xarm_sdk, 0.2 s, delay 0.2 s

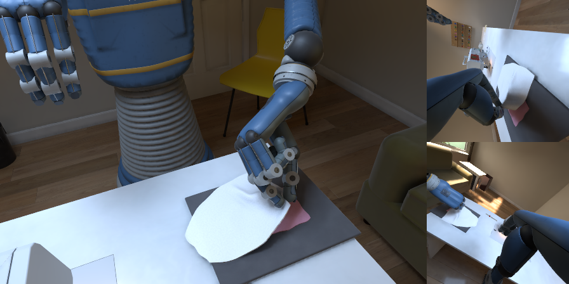R 691 -228 1062, 0 0 -100, 100 0 0, 154, tips 26 -17 196, 37 167 199, 7 168 200, -22 168 194. L 983 113 831, 71 0 -71, 0 100 0, 0, tips 28 -62 196, 30 -88 199, 11 -73 101, -19 -69 90. Camera 1330 -140 1285, -76 25 -60, 36 93 -7
right.set_servo_cartesian([690.7, -228.3, 1061.6, -180.0, 0.1, 90.0])
right.set_gripper_position(850)
right.move_thumb(26.3, -17.3, 196.4)
right.move_index(37.1, 167.0, 198.5)
right.move_middle(7.0, 167.8, 199.6)
right.move_ring(-22.1, 168.4, 193.7)
left.set_servo_cartesian([983.2, 113.3, 831.3, -179.8, 45.0, -179.8])
left.set_gripper_position(0)
left.move_thumb(28.0, -62.4, 196.4)
left.move_index(30.2, -87.9, 198.8)
left.move_middle(11.2, -72.6, 101.1)
left.move_ring(-19.1, -68.7, 90.0)

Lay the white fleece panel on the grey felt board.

right.set_servo_cartesian([689.7, -228.4, 1062.0, -179.9, 0.0, 90.0])
left.set_servo_cartesian([993.5, 117.0, 832.1, -179.9, 46.0, -179.6])
left.move_thumb(27.4, -69.5, 194.6)
left.move_index(31.8, -80.1, 196.9)
left.move_middle(11.2, -72.6, 101.3)
left.move_ring(-19.2, -68.7, 90.1)
